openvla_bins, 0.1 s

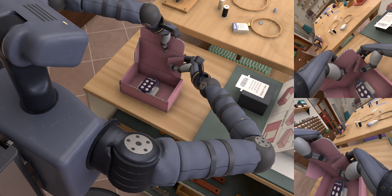R 105 -133 1203, -80 -12 58, 51 -64 57, 22, tips 15 31 123, 21 67 125, 4 69 125, -12 66 121, -28 68 110. L 75 -189 1176, -5 64 77, -64 57 -51, 0, tips 16 -39 123, 21 -51 125, 5 -49 124, -12 -46 121, -26 -47 109. Base. Camera 1800, 3 -62 -78

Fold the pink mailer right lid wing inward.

128 128 128 128 128 128 35 128 129 127 128 127 128 128 126 127 128 128 128 128 128 128 128 128 128 128 128 128 0 128 128 128 128 128 128 128 128 128 128 128 128 128 128 128 128 128 128
